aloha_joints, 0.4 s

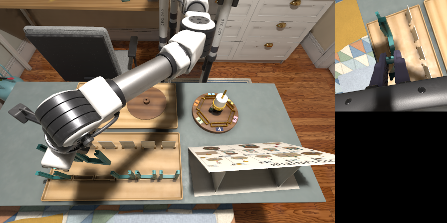R joints -15 101 88 44 61 82 52, 930 -193 1097, 6 -48 -87, -99 -14 1, 12. Torso joints 680. Base. Camera 995 74 1509, -50 -10 -86, -24 97 2
[-0.263, 1.763, 1.534, 0.763, 1.061, 1.426, 0.908, 0.10, 0.680, 0.000, 0.000, 0.000]

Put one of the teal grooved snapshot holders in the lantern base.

[-0.610, 1.740, 1.501, 1.189, 0.990, 1.451, 1.042, 0.00, 0.680, 0.000, 0.000, 0.000]
